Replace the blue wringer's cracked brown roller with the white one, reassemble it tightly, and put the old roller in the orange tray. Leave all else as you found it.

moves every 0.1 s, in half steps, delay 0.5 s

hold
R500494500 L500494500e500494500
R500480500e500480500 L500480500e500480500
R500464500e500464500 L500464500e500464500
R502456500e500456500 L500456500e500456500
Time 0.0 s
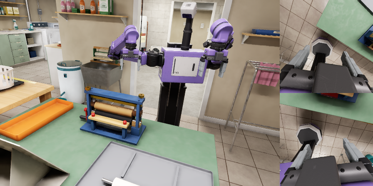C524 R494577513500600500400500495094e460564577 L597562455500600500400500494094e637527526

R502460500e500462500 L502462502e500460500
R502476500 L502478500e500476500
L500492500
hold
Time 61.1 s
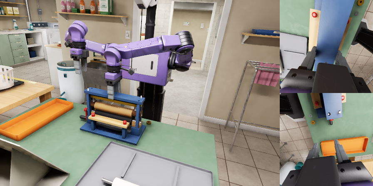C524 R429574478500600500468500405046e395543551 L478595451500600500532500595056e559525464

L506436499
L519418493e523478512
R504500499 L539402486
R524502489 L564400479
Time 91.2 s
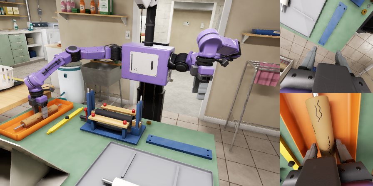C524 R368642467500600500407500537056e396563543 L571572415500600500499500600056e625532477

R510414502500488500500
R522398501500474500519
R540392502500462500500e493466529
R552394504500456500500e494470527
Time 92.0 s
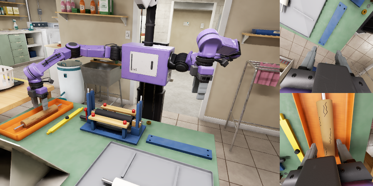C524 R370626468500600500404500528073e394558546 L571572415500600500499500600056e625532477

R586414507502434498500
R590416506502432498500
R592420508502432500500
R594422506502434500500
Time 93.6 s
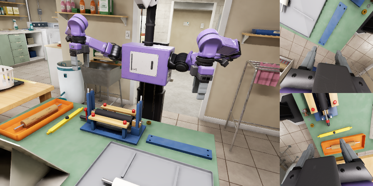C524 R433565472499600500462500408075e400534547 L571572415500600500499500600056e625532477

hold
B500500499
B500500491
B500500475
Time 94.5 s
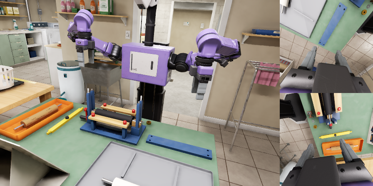C524 R438562474500600500466500406075e402531545 L569572414500600500501500600056e624532476

B500500443
B500500457
L504500501 B500500474
R502500498
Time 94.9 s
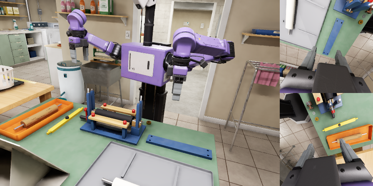C524 R423562490500600500451500413075e401531565 L542572409500600500518500598056e610532462

R505500497 L506500499
hold
hold
hold
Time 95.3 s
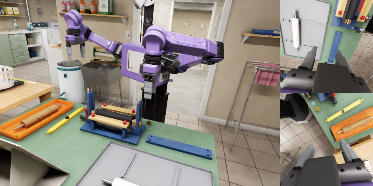C524 R413562507500600500438500421075e403531586 L519572409500600500532500595056e592532450

hold
L500500500
hold
hold
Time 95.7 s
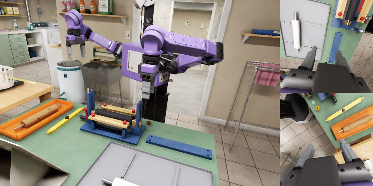C524 R414562507500600500438500422075e404531587 L518572408500600500533500594056e590532449

hold
hold
L501518482498500502500
L500540462493500503500
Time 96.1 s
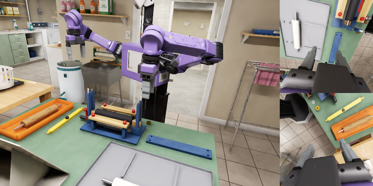C524 R413562507500600500438500422075e404531587 L518572409500600500533500594056e590532449

L502564436489500504500
L502578421483500505500
L501586413479500507500
L501588411476500509500
L502586409474500508500
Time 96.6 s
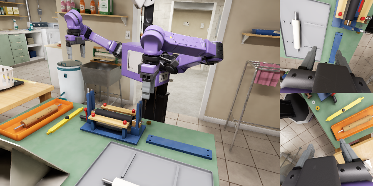C524 R413562507500600500438500422075e404531587 L518572408500600500533500594056e590532449

L502586407472500508500
L500586409472502510500
L500586409474502510500e490536486
L501586411476500509500e480536483
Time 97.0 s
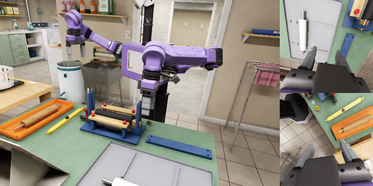C524 R414562507500600500438500422075e404531587 L518586395497600491533510594056e590538446

L501582415479500507500e474532484
L501568429483500505500
L500550447489500504500
L500526472493500503500
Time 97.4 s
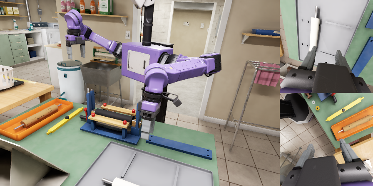C524 R414562507500600500438500422075e404531587 L518602378492597476532525591056e588544443

hold
L500500498
hold
hold
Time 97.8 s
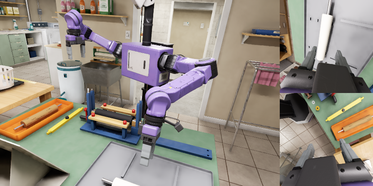C524 R414562507500600500438500422075e404531587 L518617362488593464531538587056e583549440

L499522492
L497546481
L494568473
L493576469500502500500
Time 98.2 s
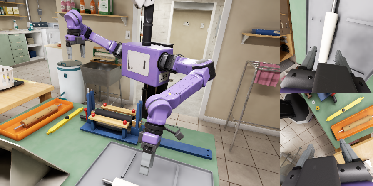C524 R414562507500600500438500422075e404531587 L518620359487591462531540586056e582551439

L490574470
L492566472
L493548481
L496532487
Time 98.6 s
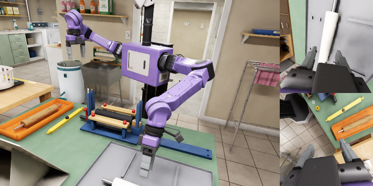C524 R414562508500600500438500422075e404531587 L518624357487591462530540586056e580552439

L497516491
L497510495
L498504498
hold
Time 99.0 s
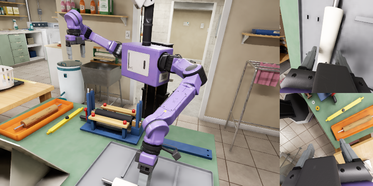C524 R414562507500600500438500422075e404531587 L517637352486592462531540586056e570558436

hold
L500502498500500500479
hold
hold
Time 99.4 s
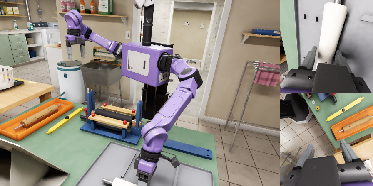C524 R414562507500600500438500422075e404531587 L516642350486592462531540586056e567561436

hold
hold
hold
L500476500
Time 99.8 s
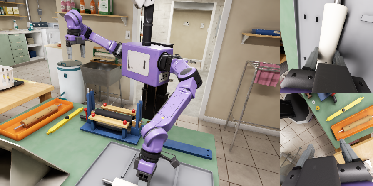C524 R414562508500600500438500422075e404531587 L516642350486592462531540586045e567561436

L498446500e518476503
L495406505500502500500e530464505
L489380521502502500500
L480370535504504499500
L470374550506506499500
L460388563507506497500
L453398572507506497500
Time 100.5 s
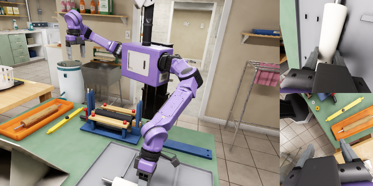C524 R413562507500600500438500422075e404531587 L516639349487592462531540586045e568560436

L449408581507506497500e511464510
L446414589509508497500e506466511
L443422596509508497500
L438428600510510498500
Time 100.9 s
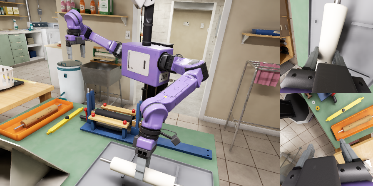C524 R414562507500600500438500422075e404531587 L513619355487593465534537586045e573551438

L438436602510510498500
L436442603511510496500
L435446605509508495500e472466508
L435450607509508495500
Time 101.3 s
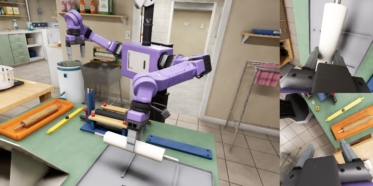C524 R413562507500600500438500422075e404531587 L505602369488595470538533587045e576543440

L435454609509510495500
L435458609511510496500
L434460611511510496500
L434464611509510495500e449466516
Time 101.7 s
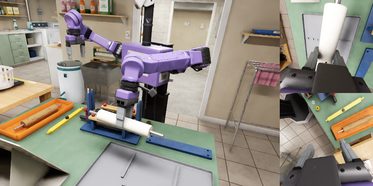C524 R413562507500600500438500422075e404531587 L494592387488597477543526586045e573536442

L434466613509510495500e445470518
L434470613509508495500e440472521
L434474613509508495500e438470525
L434478613509508495500e433472528
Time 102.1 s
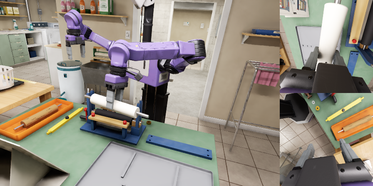C524 R414562507500600500438500422075e404531587 L482584407491598483549519585045e567529444

L434480613509508495500e431476530
L434482613507508495500
L434486611507508497500
L434492611507506497500
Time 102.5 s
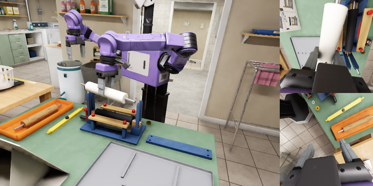C524 R413562507500600500438500422075e404531587 L471579427494599490554512583045e557523447

L435500609507506497500e425496539
L440506604505506497500e427502539
L451516584
L467520558502502500500
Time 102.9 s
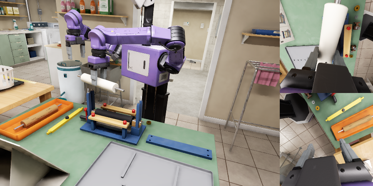C524 R413562507500600500438500422075e404531587 L459576447497600495558506581045e544519453

L483516530502500500500
hold
hold
hold
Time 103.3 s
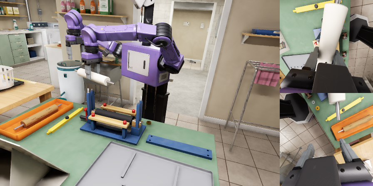C524 R413562507500600500438500422075e404531587 L447577467500600499562501579045e530517460

hold
hold
hold
B500500504
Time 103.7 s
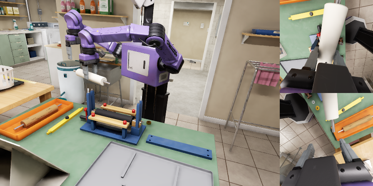C524 R413562507500600500438500422075e404531587 L442580475500600500562500578045e525518463

B500500516
B500500534
R505498497 L505496497 B500500551
L507496495 B500500562
B500500568
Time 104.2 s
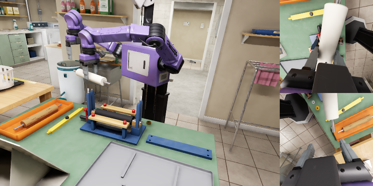C524 R413562507500600500438500422075e404531587 L442580475500600500562500578045e525518463

B500500568
R502500502 B500500562
B500500551
R499500504 B500500536
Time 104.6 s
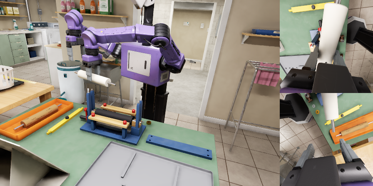C524 R418562498501600500445500417075e402531577 L449580468500600500555500583045e533518464

B500500519
L497494504
R495498505 L495494505
hold
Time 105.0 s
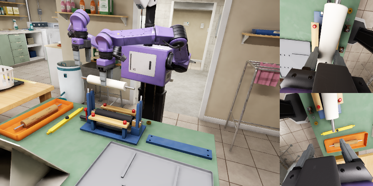C524 R433562478500600500462500408075e402531552 L470581454500600500538500592045e553518466

hold
hold
L504516501
L506536501
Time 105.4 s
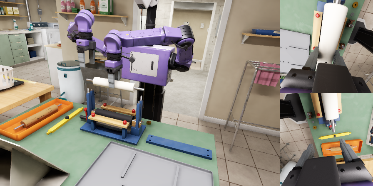C524 R440562471500600500468500405075e403531543 L478580451500600500532500595045e559518469

L506552501
L504554501
L504556501
L504556501e500524484
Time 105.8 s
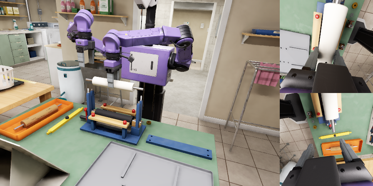C524 R439562472500600500468500405075e403531544 L477580451500600500532500595045e559518469

L504556503
L502556502
L502556502
L500556500
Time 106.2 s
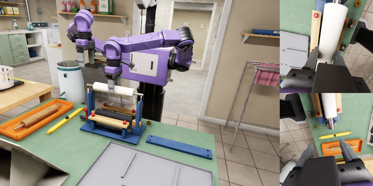C524 R439562472500600500468500405075e403531544 L477589451500600500532500595045e559521467

L502556500500500500500
L502550500
L502540500
L502526502e497518491
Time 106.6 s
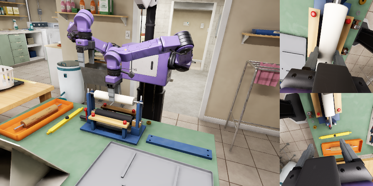C524 R439562472500600500468500405075e403531544 L478601451500600500532500595045e558525464

L500514502e499514494
L500506502e501508496
L500500500e498500500
hold
